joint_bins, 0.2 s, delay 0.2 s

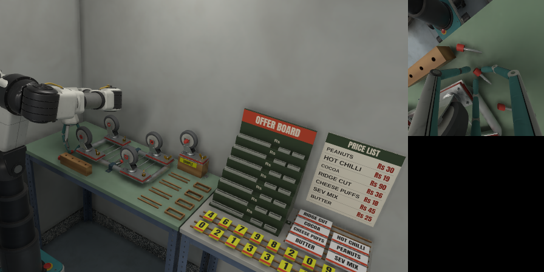R joints 77 -3 -103 67 -94 82 -137, 433 147 25, -12 -12 -99, 87 47 -17, 31, tips 0 -22 200, 18 11 200, -20 10 200. Torso joints 421. Base. Camera -636 -1120 981, 81 39 -45, 49 -86 13

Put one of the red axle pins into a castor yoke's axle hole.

128 128 128 128 128 128 128 45 128 128 128 128 128 128 128 128 128 128 128 128 128
